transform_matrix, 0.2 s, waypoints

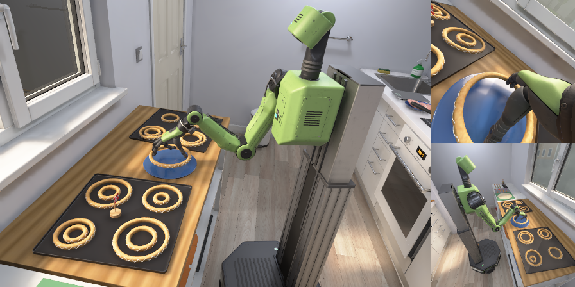R 529 -176 50, -2 2 -100, 99 -12 -2, 96, tips 18 -23 119, 21 117 117, 4 116 118, -9 31 93. Base. Camera 476 951 758, -11 -86 -49, -99 9 7
matrix: 0.117 0.993 -0.018 0.529 0.993 -0.116 0.023 -0.176 0.021 -0.021 -1.000 0.050; gripper: 0.096; thumb: 0.018 -0.023 0.119; index: 0.021 0.117 0.117; middle: 0.004 0.116 0.118; ring: -0.009 0.031 0.093
base: 0.000 0.000 0.000

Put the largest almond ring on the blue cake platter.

matrix: 0.137 0.990 -0.018 0.529 0.990 -0.136 0.026 -0.175 0.023 -0.022 -0.999 0.050; thumb: 0.019 -0.033 0.113; index: 0.021 0.120 0.114; middle: 0.004 0.121 0.116
